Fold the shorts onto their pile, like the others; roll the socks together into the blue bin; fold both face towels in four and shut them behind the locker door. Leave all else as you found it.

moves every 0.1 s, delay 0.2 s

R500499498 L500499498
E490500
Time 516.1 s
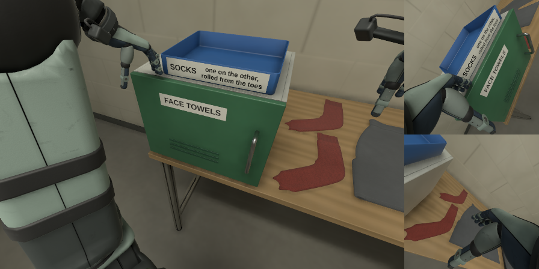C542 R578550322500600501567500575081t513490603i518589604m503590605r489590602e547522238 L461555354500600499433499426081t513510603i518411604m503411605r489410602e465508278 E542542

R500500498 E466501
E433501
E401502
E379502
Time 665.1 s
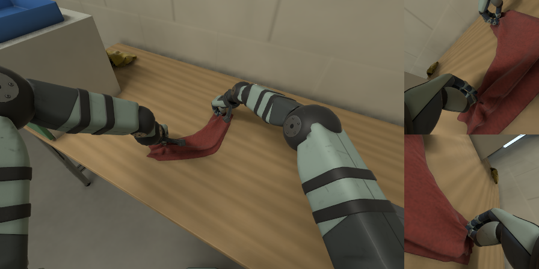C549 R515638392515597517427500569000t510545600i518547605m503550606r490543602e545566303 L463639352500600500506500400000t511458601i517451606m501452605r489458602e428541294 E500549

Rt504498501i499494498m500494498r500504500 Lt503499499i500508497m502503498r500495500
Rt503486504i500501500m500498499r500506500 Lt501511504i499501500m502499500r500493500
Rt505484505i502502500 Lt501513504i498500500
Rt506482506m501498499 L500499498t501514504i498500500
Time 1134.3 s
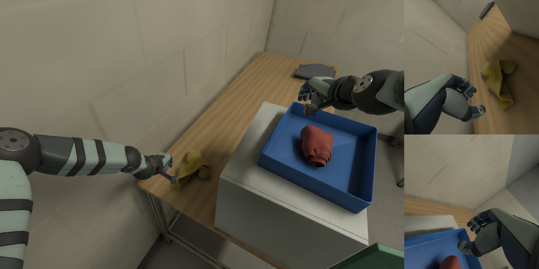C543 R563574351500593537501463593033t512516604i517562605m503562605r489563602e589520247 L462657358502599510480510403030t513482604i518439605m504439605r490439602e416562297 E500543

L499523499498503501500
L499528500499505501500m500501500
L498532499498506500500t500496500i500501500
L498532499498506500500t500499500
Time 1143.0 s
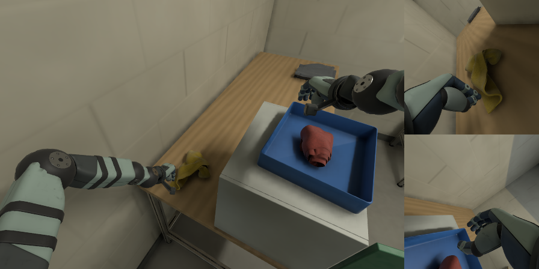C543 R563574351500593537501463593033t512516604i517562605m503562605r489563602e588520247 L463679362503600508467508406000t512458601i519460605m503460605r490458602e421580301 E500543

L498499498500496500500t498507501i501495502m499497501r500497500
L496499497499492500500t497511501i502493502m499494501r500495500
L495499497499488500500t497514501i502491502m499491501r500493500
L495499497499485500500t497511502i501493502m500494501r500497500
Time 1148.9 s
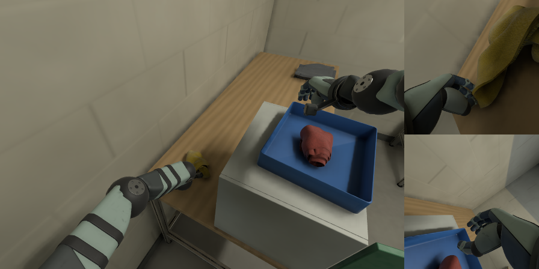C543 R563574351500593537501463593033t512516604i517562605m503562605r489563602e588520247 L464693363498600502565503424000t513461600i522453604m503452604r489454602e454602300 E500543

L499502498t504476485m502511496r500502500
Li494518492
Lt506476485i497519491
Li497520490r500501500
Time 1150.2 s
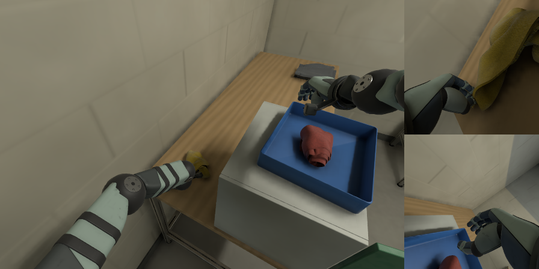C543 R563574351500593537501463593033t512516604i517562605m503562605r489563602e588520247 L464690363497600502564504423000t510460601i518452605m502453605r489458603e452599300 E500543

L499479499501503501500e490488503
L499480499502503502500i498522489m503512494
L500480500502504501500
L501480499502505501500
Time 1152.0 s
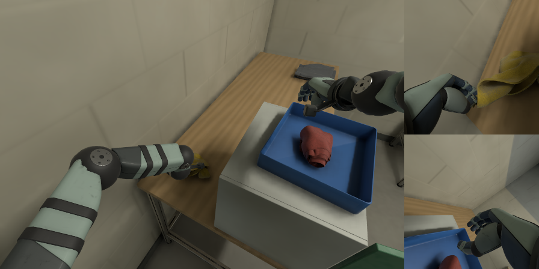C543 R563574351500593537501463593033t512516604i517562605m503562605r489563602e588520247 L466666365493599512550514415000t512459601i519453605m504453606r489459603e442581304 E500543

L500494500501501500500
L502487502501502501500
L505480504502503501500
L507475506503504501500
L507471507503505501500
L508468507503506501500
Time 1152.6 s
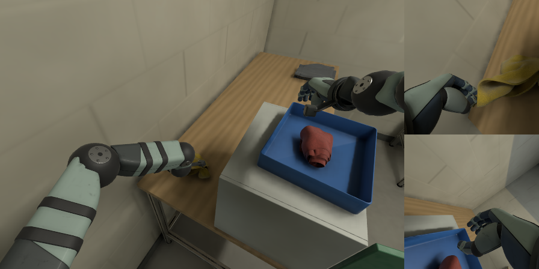C543 R563574351500593537501463593033t512516604i517562605m503562605r489563602e588520247 L467661366492599514548516413000t512459601i519453605m504453606r489459603e443578304 E500543

L507466506503506501500
L506466505503506502500
L504466504503506502500e494484497
L503466502503506501500
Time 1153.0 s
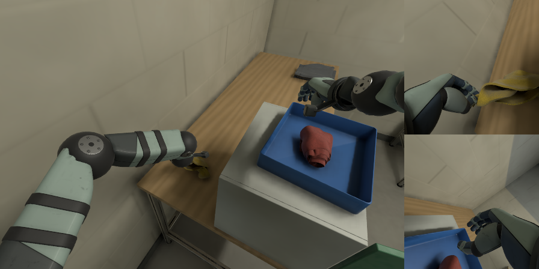C543 R563574351500593537501463593033t512516604i517562605m503562605r489563602e588520247 L471648370492598519540520411000t512459601i519453605m504453606r489459603e442570303 E500543

L502466500503506501500
L500466499504505501500
L499466498504505501500
L499466498504504501500
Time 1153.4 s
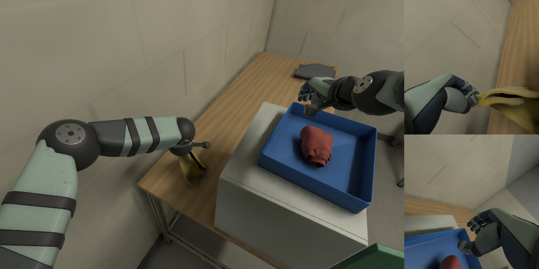C543 R563574351500593537501463593033t512516604i517562605m503562605r489563602e588520247 L472633372492597524531525408000t511459601i519453605m504453606r489459603e439561301 E500543

L499466498504504501500
L499466498504504500500
L499466498504504500500
L499466497504504501500
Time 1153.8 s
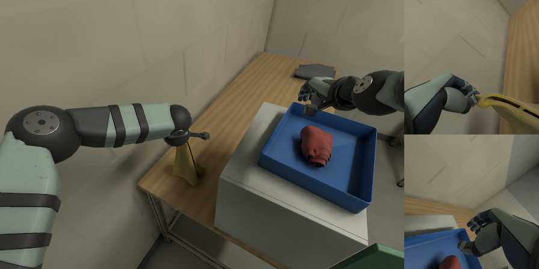C543 R563574351500593537501463593033t512516604i517562605m503562605r489563602e588520247 L473619372492595530525531408000t511459601i519453605m504453606r489459603e435552298 E500543

L498466497504504501500e489488492
L498466496504505500500
L498465496504505500500
L498465495504504501500
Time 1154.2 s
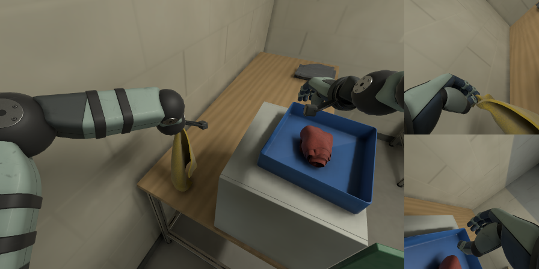C543 R563574351500593537501463593033t512516604i517562605m503562605r489563602e588520247 L472602371493593537518538409000t511460601i519453605m504453606r489459603e429544293 E500543

L497465495504504501500
L497465495504504501500
L497465495504504501500
L497466494504504501500
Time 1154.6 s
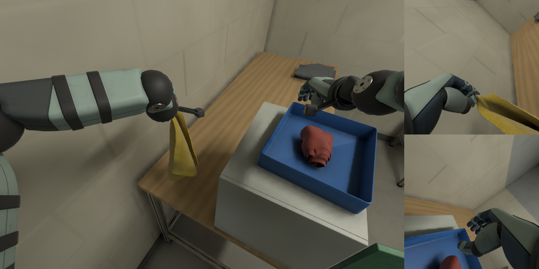C543 R563574351500593537501463593033t512516604i517562605m503562605r489563602e588520247 L472587370495590543512543411000t511460601i519454605m504453606r489459603e425537288 E500543

L496468493503504500500
L497471493503504500500e490494491
L497477494503503500500e492497494
L497484496502502500500
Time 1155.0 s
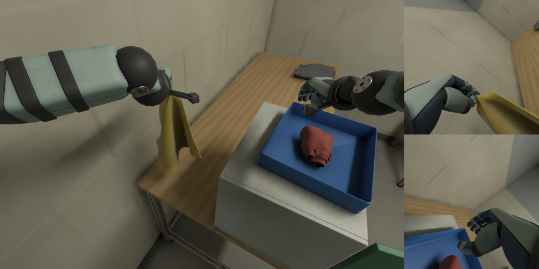C543 R563574351500593537501463593033t512516604i517562605m503562605r489563602e588520247 L471574369497588547507547412000t511460601i519454605m504453606r489459603e422533284 E500543

L498491498
hold
hold
hold
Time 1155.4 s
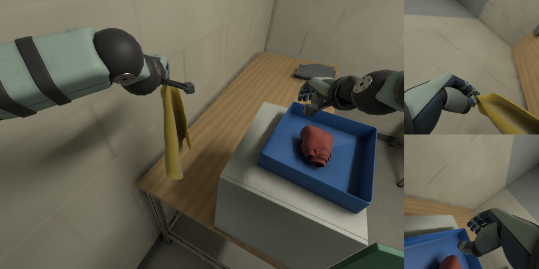C543 R563574351500593537501463593033t512516604i517562605m503562605r489563602e589520247 L470567368498587550504550413000t511460601i519454605m504453606r489459603e420531281 E500543

hold
hold
B499499502
B495498508
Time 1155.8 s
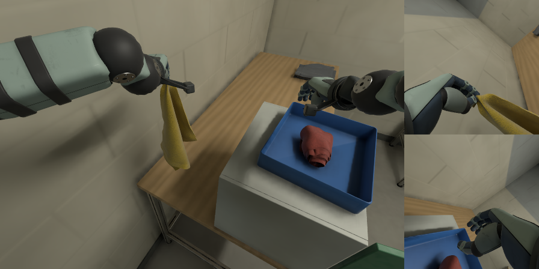C543 R563574351500593537501463593033t512516604i517562605m503562605r489563602e588520247 L470567368498587550504550413000t511460601i519454605m504453606r489459603e420531281 E500543

B490495517
B485493526
B481490534
B476488542
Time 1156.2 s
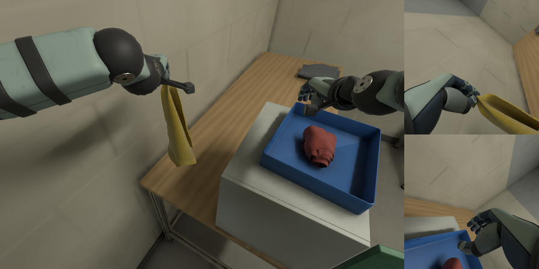C543 R563574351500593537501463593033t512516604i517562605m503562605r489563602e589520246 L470568367498587550504550413000t511460601i519454605m504453606r489459603e420531280 E500543

B472485550
B469483557
B466481563
B463479569
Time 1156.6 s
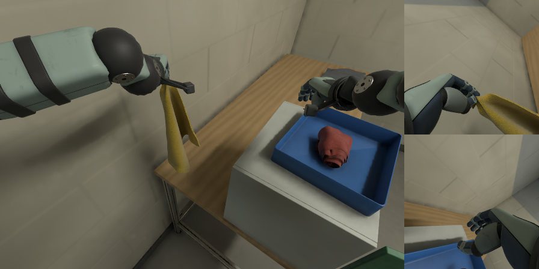C543 R563574351500593537501463593033t512516604i517562605m503562605r489563602e589520246 L470567367498587550504550413000t511460601i519454605m504453606r489459603e420531281 E500543

B460478573
B458477576
B457476579
Lt506474483 B456474582
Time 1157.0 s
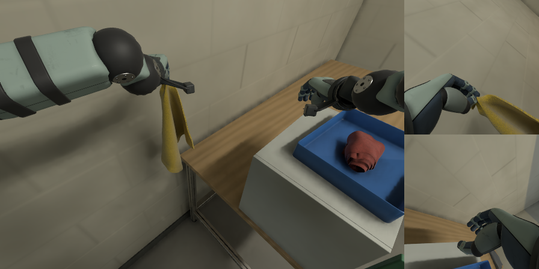C543 R563574351500593537501463593033t512516604i517562605m503562605r489563602e589520246 L470567367498587550504550413000t511459601i519454605m504453606r489459603e420531281 E500543

B455474582
B455475581
B456475580
Lt506474483 B458476578
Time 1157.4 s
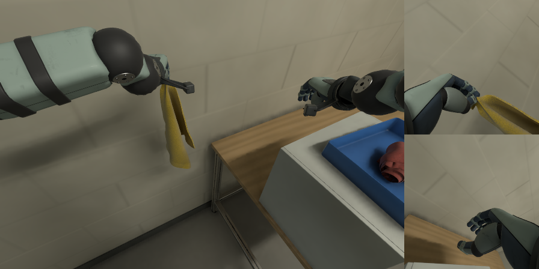C543 R563574351500593537501463593033t512516604i517562605m503562605r489563602e589520247 L470567368498587550504550413000t511459601i519454605m504453606r489459603e420531281 E500543

B460477575
B462479571
B464480566
B467482560
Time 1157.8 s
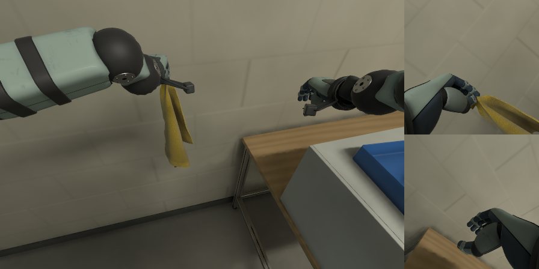C543 R563574352500593537501463593033t512516604i517562605m503562605r489563602e589520248 L470567368498587550504550413000t512459601i519453605m504453606r489459603e420531282 E500543

B470484553
B474487546
B479489538
B484491530
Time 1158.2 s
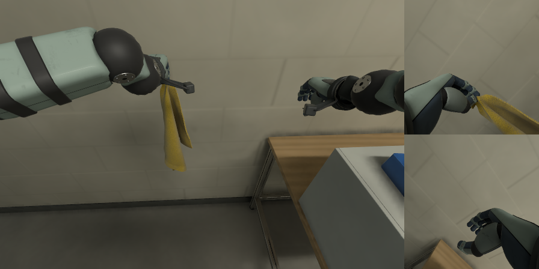C543 R563574352500593537501463593033t512516604i517562605m503562605r489563602e588520248 L470567368498587550504550413000t512459601i519453605m504453606r489459603e420531282 E500543

B488494522
B493497513
B496499505
B494499504
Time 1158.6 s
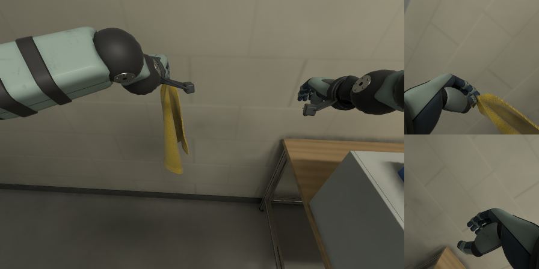C543 R563574352500593537501463593033t512516604i517562605m503562605r489563602e588520248 L470567368498587550504550413000t512459601i519453605m504453606r489459603e420531282 E500543

B485498508
B474497514
B465495520
B457494525
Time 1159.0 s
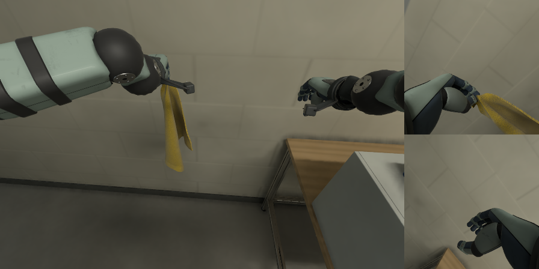C543 R563575351500593537501463593033t512516604i517562605m503562605r489563602e589519245 L470568367498587549504549413000t512459601i519453605m504453606r489459603e420531279 E500543

B449492529
B443492532
B439491535
B436490537
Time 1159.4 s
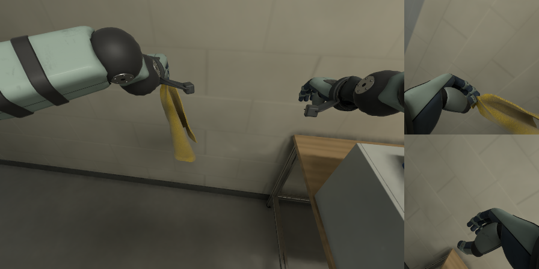C543 R563574350500593537501463593033t512516604i517562605m503562605r489563602e589520246 L470567367498587550504550414000t512459601i519453605m504453606r489459603e420531280 E500543

B434489539
B433489539
B433490538
Lr500501500 B435490537
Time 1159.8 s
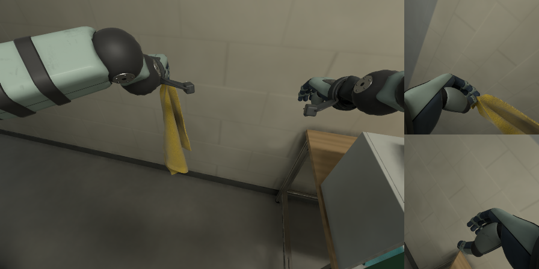C543 R563574351500593537501463593033t512516604i517562605m503562605r489563602e589520246 L470567367498587550504550413000t512458601i519453605m504453606r489459603e420531281 E500543

B439491535
B445491532
B451493529
B458494525
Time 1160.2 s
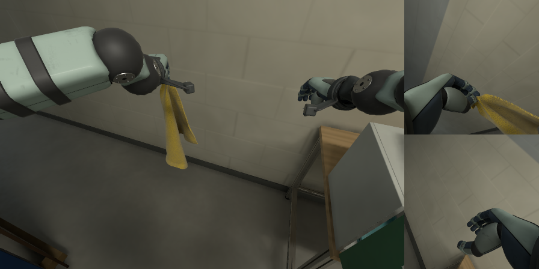C543 R563574352500593537501463593033t512516604i517562605m503562605r489563602e589520248 L470567368498587550504550414000t512458601i519453605m504453606r489459603e420531282 E500543

B465495520
B475496515
B484498509
hold
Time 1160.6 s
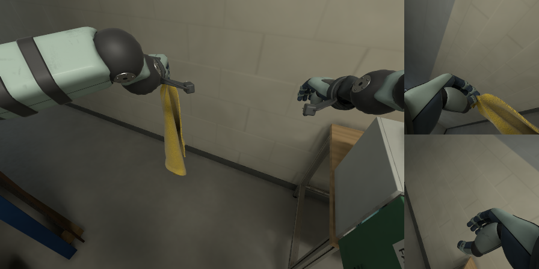C543 R563574352500593537501463593033t512516604i517562605m503562605r489563602e588520249 L470567368498587550504550413000t512458601i519453605m504453606r489460603e420531283 E500543

B494499500
B487497499
B476494498
B466491497
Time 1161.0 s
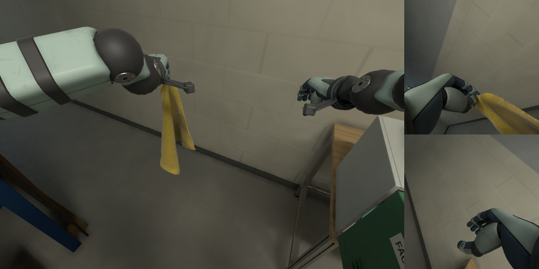C543 R563574352500593537501463593033t512516604i517562605m503562605r489563602e588520248 L470567368498587550504550413000t512458601i519453605m504453606r489460603e420531282 E500543

B456489496
B449487496
B443486495
B439485495
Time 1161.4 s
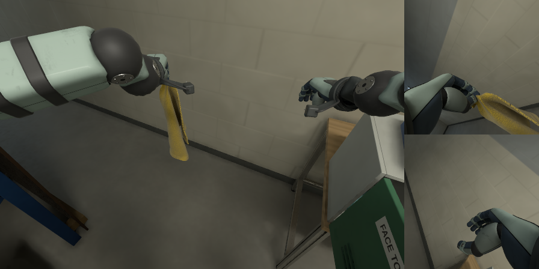C543 R563574350500593537501463593033t512516604i517562605m503562605r489563602e589519244 L470567366498587550504550413000t512458601i519453605m504453606r489460603e420530279 E500543

B437484495
B436484495
B435484495
B437484495
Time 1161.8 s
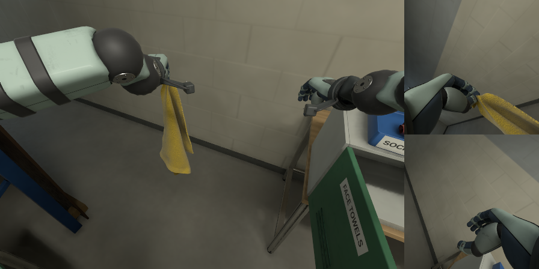C543 R563574351500593537501463593033t512516604i517562605m503562605r489563602e589520246 L470567367498587550504550413000t512458601i519453605m504453606r489460603e420531281 E500543

B440485495
B445487495
B452488496
B460490497
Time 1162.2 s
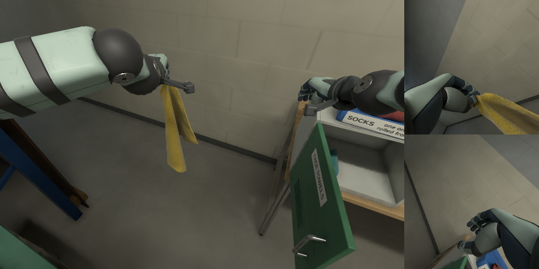C543 R563574352500593537501463593033t512516604i517562605m503562605r489563602e588520248 L470567368498586550504550414000t512458601i519453605m504453606r489460603e419531282 E500543

B469492497
B478495498
B488497499
B494499499
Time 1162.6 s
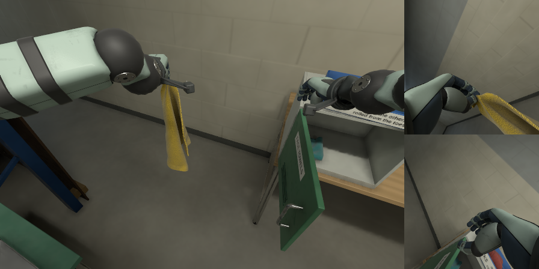C543 R563574352500593537501463593033t512516604i517562605m503562605r489563602e588520249 L470567369498587550504550413000t512458601i519453605m504453606r489460603e420531283 E500543

B493498498
B486496496
B477494494
B469493492
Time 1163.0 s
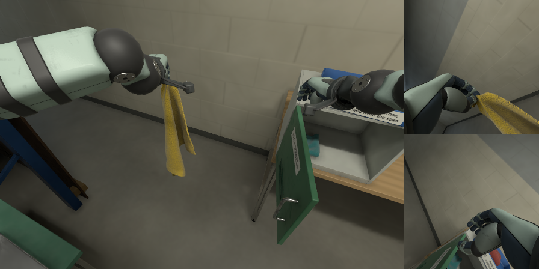C543 R563575352500593537501463593033t512516604i517562605m503562605r489563602e588520247 L470568368498587550504550413000t512458601i519453605m504453606r489460603e420531281 E500543

B461491489
B454489487
L500500499 B448488486
B444487485
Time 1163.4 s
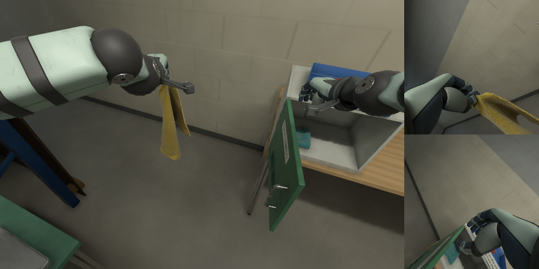C543 R563574350500593537501463593033t512516604i517562605m503562605r489563602e589519245 L470567366498587550504550413000t512458601i519453605m504453606r489460603e420531280 E500543

B440486483
B436485482
B433485482
B432484482
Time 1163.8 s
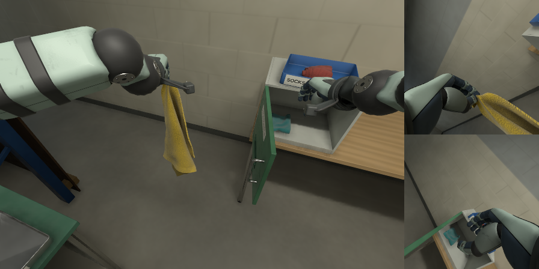C543 R563574351500593537501463593033t512516604i517562605m503562605r489563602e589520246 L470567367498587550504550413000t512458601i519453605m504453606r489460603e420531280 E500543

B431484481
B432485481
B434485482
B437486483
